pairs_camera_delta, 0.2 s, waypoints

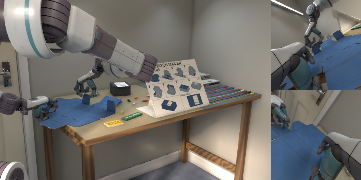R -289 42 1702, -1 96 26, -91 -12 41, 26, tips 24 26 133, 25 91 135, 8 54 93. L -456 137 1570, 33 68 66, -50 71 -49, 27, tips 24 -25 133, 25 -91 135, 8 -54 93. Base. Camera 557, 1 -96 -26

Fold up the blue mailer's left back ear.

R: position x=+1 y=+20 z=+11 rotation rx=+0.1 ry=-7.2 rz=-2.0 index index_x=+0 index_y=+0 index_z=+0 middle middle_x=+0 middle_y=+0 middle_z=+0 | L: position x=+7 y=-3 z=+10 grip=-1 thumb thumb_x=+0 thumb_y=-1 thumb_z=+0 index index_x=+0 index_y=+0 index_z=+1 middle middle_x=+0 middle_y=+0 middle_z=+0 | base forward=+0 left=+0 turn_left=+0.0
